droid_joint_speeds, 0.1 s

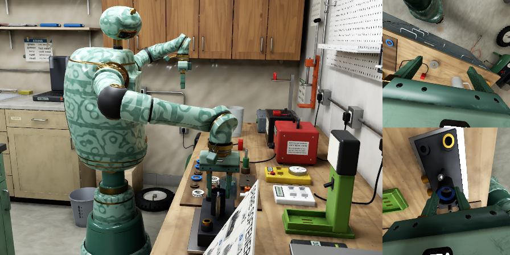R joints 75 82 -82 89 116 -95 -47, 399 -542 111, 0 0 -100, -99 13 0, 40. L joints 135 79 -107 130 157 -129 98, 309 341 310, 0 0 -100, 0 100 0, 110. Torso joints 415. Base. Camera 276 -1489 542, 4 97 -24, 100 -4 1

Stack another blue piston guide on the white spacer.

[-0.16, -0.04, -0.05, -0.05, -0.14, 0.28, -0.11, 0.71, 0.00, 0.01, 0.00, 0.00, 0.00, -0.01, 0.00, 0.00, 0.000, 0.000, 0.000, 0.00]
